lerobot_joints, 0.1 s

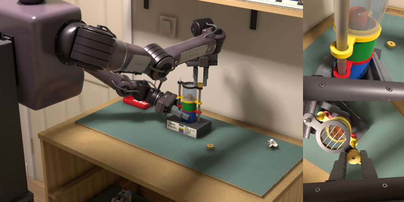R joints 64 -7 20 34 -75 -112 -157, 660 -148 218, 0 0 -100, 75 -66 0, 23. L joints 60 5 -111 33 17 33 -101, 657 -100 79, 34 -89 -31, -93 -35 0, 54. Torso joints 866. Base. Camera -755 -1176 910, 68 61 -40, 67 -74 0
{"right_j1.pos": 64.1, "right_j2.pos": -7.0, "right_j3.pos": 19.9, "right_j4.pos": 33.6, "right_j5.pos": -75.4, "right_j6.pos": -111.7, "right_j7.pos": -157.3, "right_grip.pos": 21, "left_j1.pos": 59.7, "left_j2.pos": 5.0, "left_j3.pos": -111.4, "left_j4.pos": 33.3, "left_j5.pos": 17.1, "left_j6.pos": 33.1, "left_j7.pos": -100.8, "left_grip.pos": 49, "t1.pos": 866.1, "forward.pos": 0.0, "left.pos": 0.0, "turn_left.pos": 0.0}

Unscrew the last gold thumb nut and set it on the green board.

{"right_j1.pos": 64.6, "right_j2.pos": -6.5, "right_j3.pos": 19.3, "right_j4.pos": 32.5, "right_j5.pos": -76.0, "right_j6.pos": -110.9, "right_j7.pos": -158.9, "right_grip.pos": 30, "left_j1.pos": 59.7, "left_j2.pos": 5.0, "left_j3.pos": -111.4, "left_j4.pos": 33.3, "left_j5.pos": 17.1, "left_j6.pos": 33.1, "left_j7.pos": -100.8, "left_grip.pos": 41, "t1.pos": 866.0, "forward.pos": 0.1, "left.pos": -0.1, "turn_left.pos": 0.0}
